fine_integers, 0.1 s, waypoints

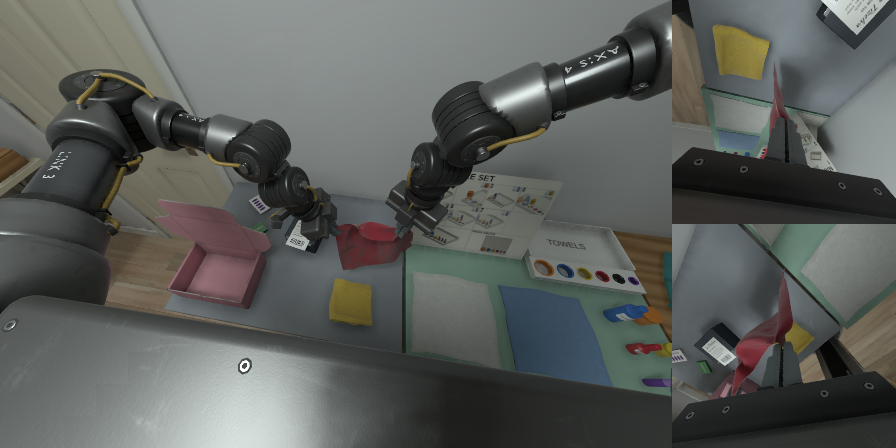R 429 -106 323, 0 6 -100, -61 -79 -5, 2. L 430 55 287, 17 -43 -88, 98 12 13, 2. Base. Head 8 56. Camera 120 10 782, 55 8 -83, 14 -99 0
42855,-10589,32308,-29194,9885,276,182,42965,5530,28723,18194,19822,-2911,174,0,0,0,1408,9788

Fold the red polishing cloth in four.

41900,-11298,30174,-29533,8441,262,0,42449,7062,30097,20954,20404,-3008,0,0,1,-11,1232,9781
